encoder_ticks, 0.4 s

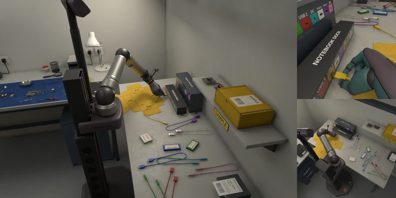R joints -64 66 -12 70 139 -70 3, 509 362 886, 62 -1 -79, 1 -100 3, 5, tips 17 33 125, 15 61 126, 6 45 65, -10 42 58, -21 41 53. Torso joints 725. Base. Camera 151 -1165 1819, 13 84 -53, 98 -17 -4
1322,2798,1916,2842,3629,1250,2079,5,17,33,125,15,61,126,6,45,65,-10,42,58,-21,41,53,725,0,0,2048

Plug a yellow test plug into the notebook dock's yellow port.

1329,2804,1916,2829,3629,1246,2075,0,17,40,123,16,54,124,6,45,65,-10,42,58,-21,42,52,725,0,0,2048
